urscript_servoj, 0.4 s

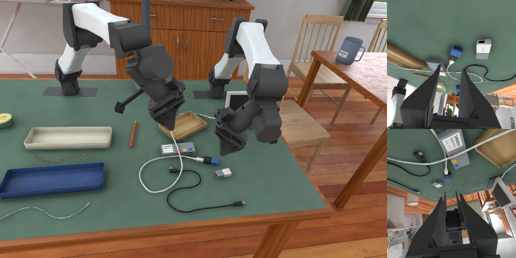R joints 38 45 44 62 61 -39, 443 79 129, 2 64 -76, -100 8 3, 29. L joints 1 42 62 87 57 -102, 472 238 61, -17 -55 -82, 98 -18 -8, 37. Camera 1010 39 558, -78 15 -61, 11 99 9
servoj([0.6702, 0.7884, 0.7756, 1.0756, 1.0586, -0.6772]) # right
rq_move(156) # right
servoj([0.0095, 0.7417, 1.0743, 1.5229, 0.9890, -1.7792]) # left
rq_move(131) # left

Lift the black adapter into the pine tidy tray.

servoj([0.0213, 0.7370, 1.1811, 1.4205, 0.9717, -1.8293]) # left
